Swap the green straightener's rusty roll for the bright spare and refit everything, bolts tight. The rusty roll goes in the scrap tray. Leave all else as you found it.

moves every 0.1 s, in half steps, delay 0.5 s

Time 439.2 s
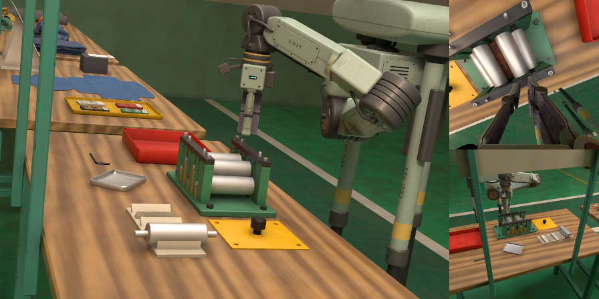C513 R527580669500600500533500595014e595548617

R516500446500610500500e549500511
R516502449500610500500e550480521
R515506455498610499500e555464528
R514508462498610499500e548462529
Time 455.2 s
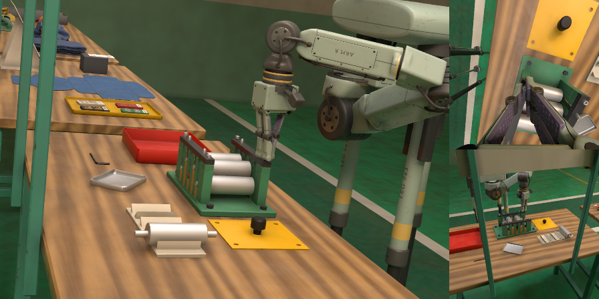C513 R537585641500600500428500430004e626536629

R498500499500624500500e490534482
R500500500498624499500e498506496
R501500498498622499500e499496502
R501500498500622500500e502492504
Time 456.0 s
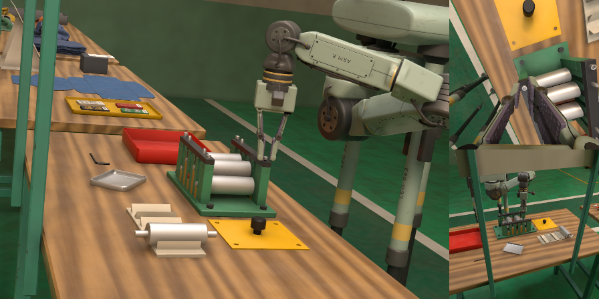C513 R537585641500600499402500522014e623545625

R500500500500624500500e497504498
R500500500500624500500e497498501
R498500499498620499500e500490504
R497500501498620499500e497496501
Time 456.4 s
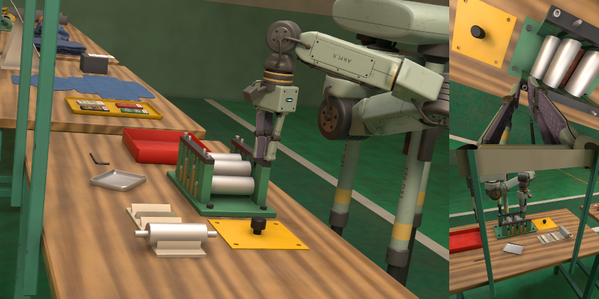C513 R537585641500600500456500590014e623544625

R499500502500622500500e498502499
R500500500501624498500e500498500
R500502500501622498500e497502498
R499500502500622500500e499506497
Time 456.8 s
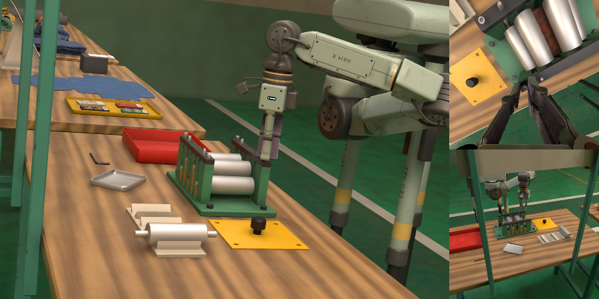C513 R536585641500600500543501590014e623544625

R499500502500624500500e500500500
R502500501500624500500e502500501
R502500501500622500500e502500501
R502500501500624500500e502500501
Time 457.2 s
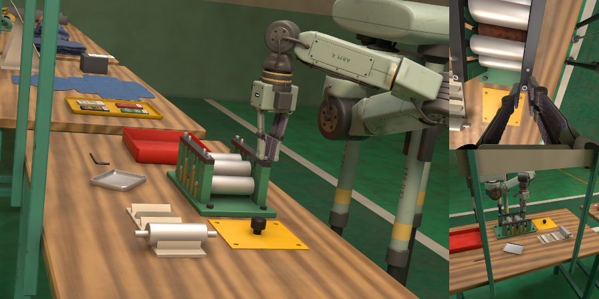C513 R536585641500600500597500524014e623544625

R500500500498622499500e494510494
R500500500498622499500e493516491
R500500500501616498500
R502500501501572498500e491526488
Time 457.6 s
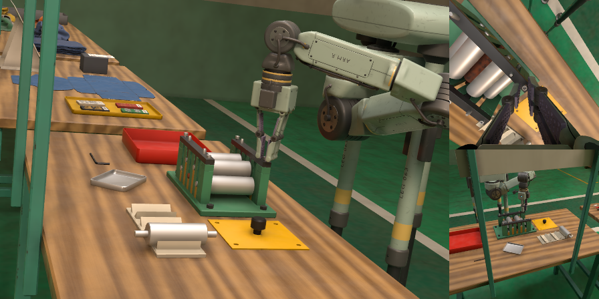C513 R536585641500600500579500439014e623545625

R500500500500530500500
hold
R500500500
R500500500500490500493
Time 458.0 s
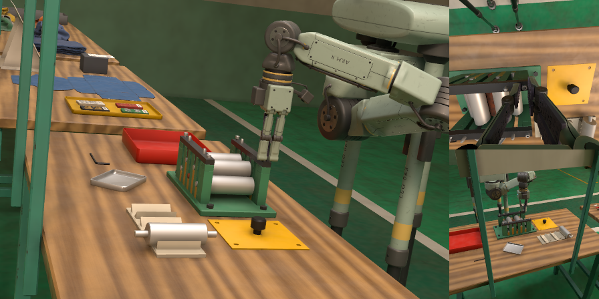C513 R537585641500600499505499400014e621549623

R500500500500450500500
R500500500500408500500e518448525
R498500499500386500500
R499500497500378500500
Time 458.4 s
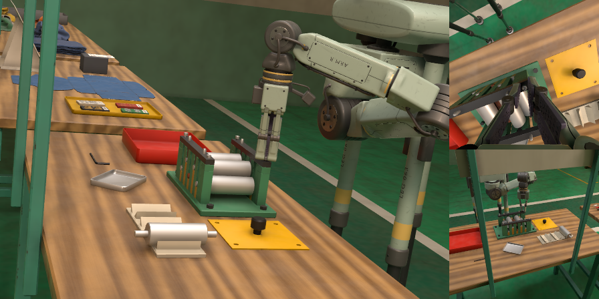C513 R537585641500600500492500400014e621550622

R499500497500378500500e513460522
R501500498499378502500e505490508
R501500498499378502500e502502501
R501500498500380500500e502494504
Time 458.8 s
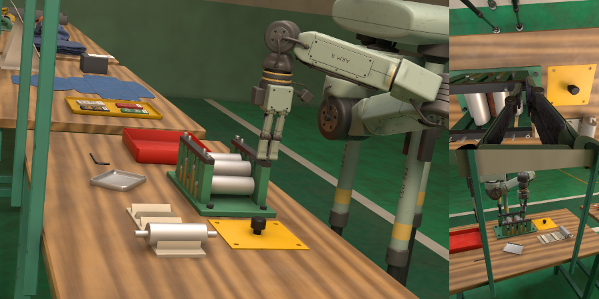C513 R536585641500600500545500411006e624541626

R501500498500380500500e501494503
R501500498500382500500e499508495
R501500498500380500500e499506497
R501500498500378500500e502494504
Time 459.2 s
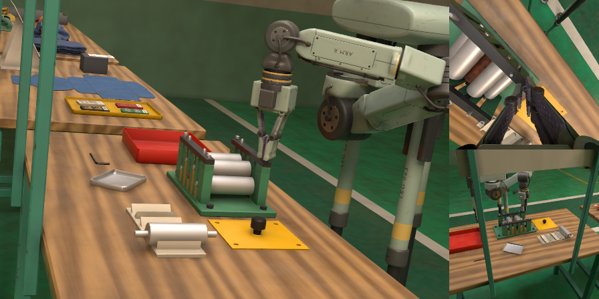C513 R536585641500600500598500478006e625537629

R503500499500378500500e502496504
R503500499500378500500e500508496
R503500499500378500500e501506498
R502500501500378500500e502494504
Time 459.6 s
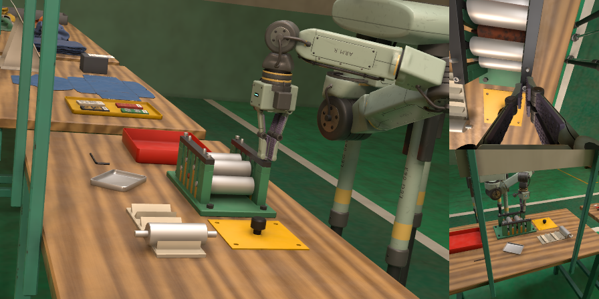C513 R536585641500600500580500560005e625537629

R502500501500380500500e502494504
R502500501500380500500e502500501
R500500500500378500500e499504497
R500500500500378500500e502498501
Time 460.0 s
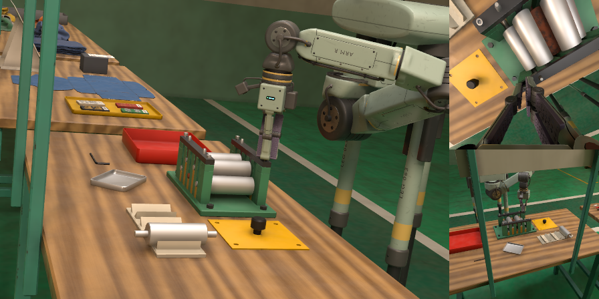C513 R536585641500600500504500600005e625537629

R500500500500380500500e500498500
R500500500498378499500e498506496
R500500500498378499500e499504497
R500500500499380502500e502496504
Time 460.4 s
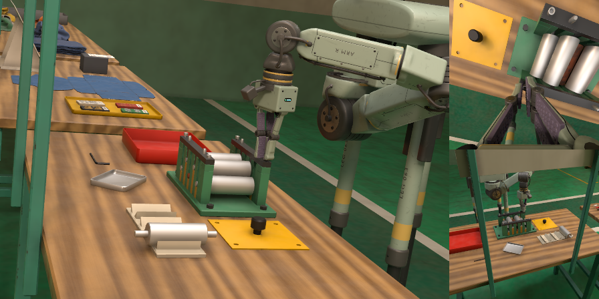C513 R537585641500600500426500567005e625537629

R500500500499382502500e502496504
R498500499500388500500e500498500
R498500499500416500500e496506495
R498500499500456500508
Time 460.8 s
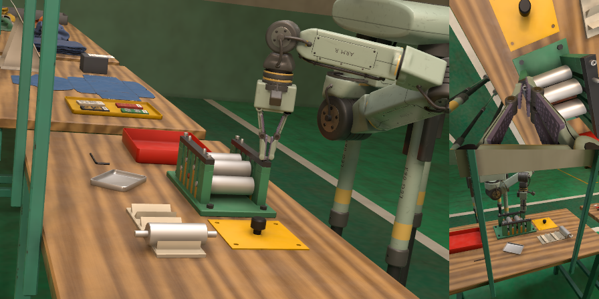C513 R537585641500600500401500485005e625537629

R501500498500526500500
R501500498500588500500e486552473
R501500498500618500500e487546476
R499500497500622500500e493522489
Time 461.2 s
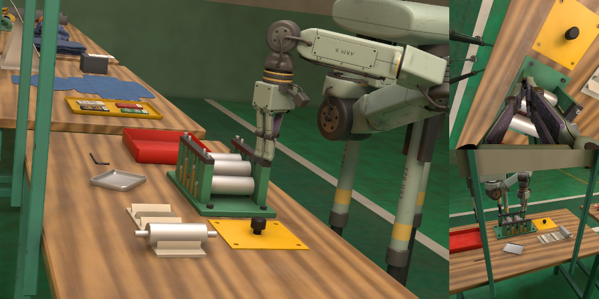C513 R537585641500600500439500421005e625537629

R501500498500624500500e496508495
R500500500500626500500e500500500
R498500499500624500500e502490504
R500500500500622500500e501496503
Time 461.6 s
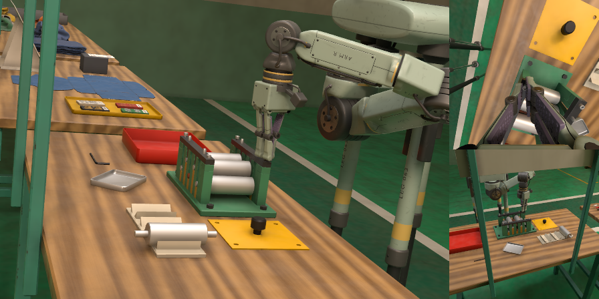C513 R537585641500600500410500456007e623544625

R500500500500624500500e497504498
R498500499500624500500e498502499
R498500499500624500500e500500500
R500500500500624500500e502498501
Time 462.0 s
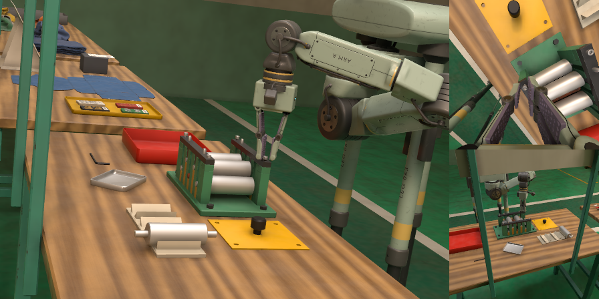C513 R537585641500600500409500542014e623544625

R500500500500624500500e500498500
R498500499500620500500e501494503
R497500501500622500500e500498500
R499500502500624500500e498506496
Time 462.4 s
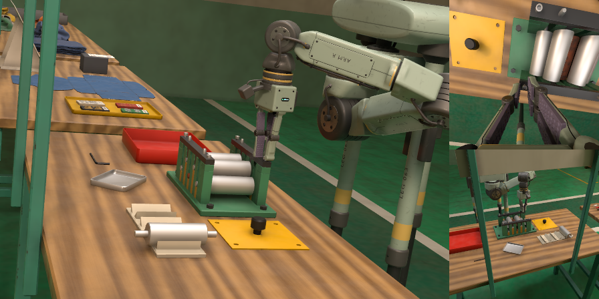C513 R537585641500600500476500597014e623545625

R499500502500622500500e499504497
R500500500500624500500e500500500
R500500500498622499500e498502499
R502500501498622499500e498502499
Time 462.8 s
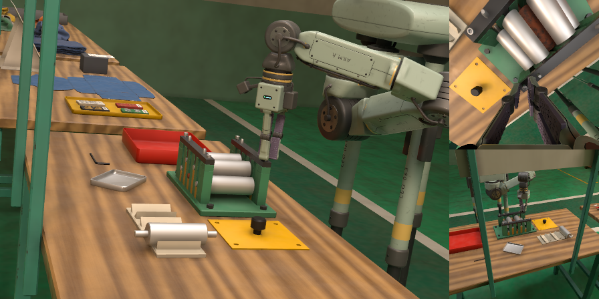C513 R536585641500600500561500579014e623544625

R502500501500624500500e502494504
R500500500501624498500e502492504
R500500500501624498500e498502499
R499500502500624500500e499506497
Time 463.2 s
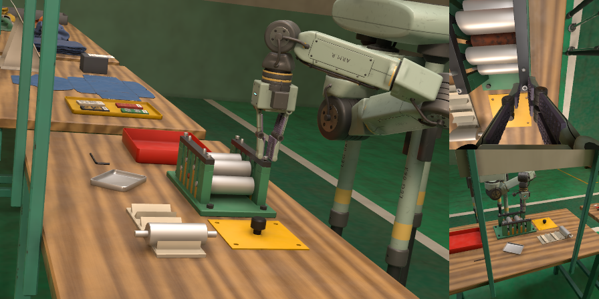C513 R536585641500600500600500502014e623545624

R502500501500622500500e493524489
R502500501500614500500
R500502500500574500500
hold
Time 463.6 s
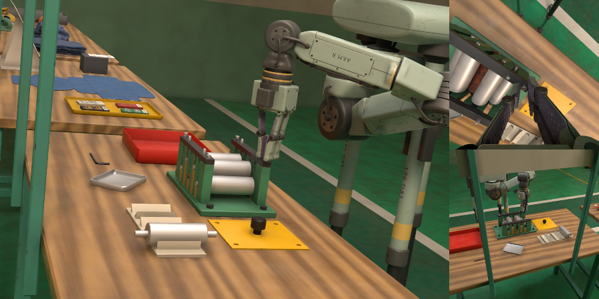C513 R536585641500600500564500423014e623545625

R500500500498504499500
hold
R500500500500492500493
R500500500500452500500e513470513
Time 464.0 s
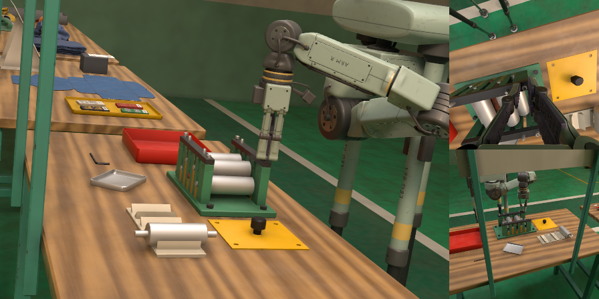C513 R536585641500600500495500400014e621552621

R500500500500408500500
R500498500500384500500e523434532
R499498497502380501500
R499500497500378500500e513456524
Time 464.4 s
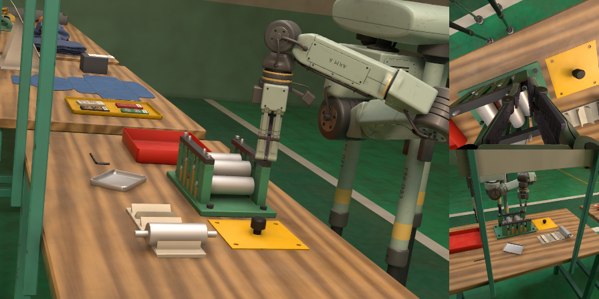C513 R536585641500600499494499400013e620552621

R501500498500380500500e505474515
R501500498500380500500e504492505
R501500498499380502500e500502500
R501500498498380499500e499504497
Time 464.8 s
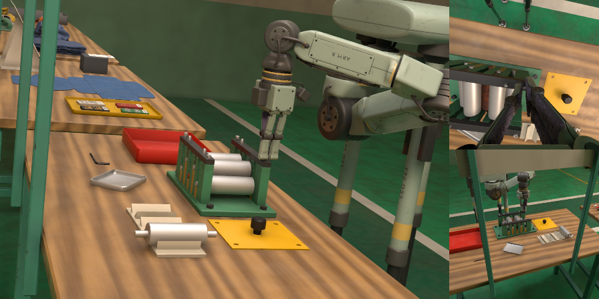C513 R536585641500600500564500423006e624540627

R501500498500378500500e499498502
R501500498500378500500e502494504
R501500498500382500500e502498501
R503500499500380500500e500508496
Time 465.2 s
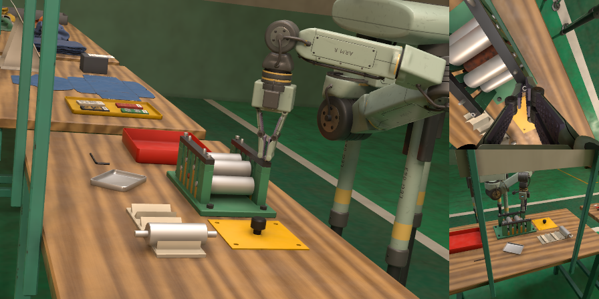C513 R536585641500600500600500500006e625537629

R503500499500380500500e501504498
R503500499500378500500e502496504
R502500501500380500500e501498503
R502500501500382500500e499508497
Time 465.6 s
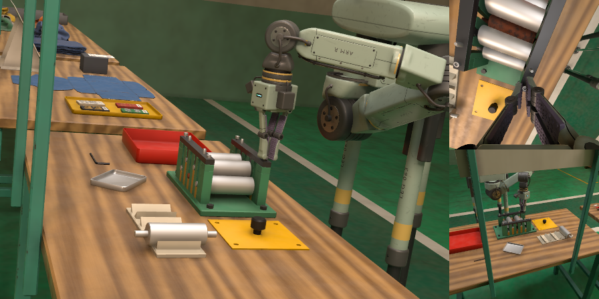C513 R536585641500600500564500577006e625536629

R502500501500378500500e501504498
R502500501500378500500e502494504
R500500500500380500500e501496503
R500500500500382500500e498506496
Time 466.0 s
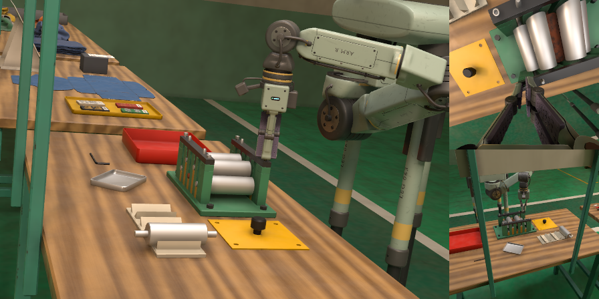C513 R537585641500600500483500599005e625536629

R500500500500378500500e498502499
R500500500498382499500e501492503
R500500500498380499500e499494502
R499500502500378500500e499508495
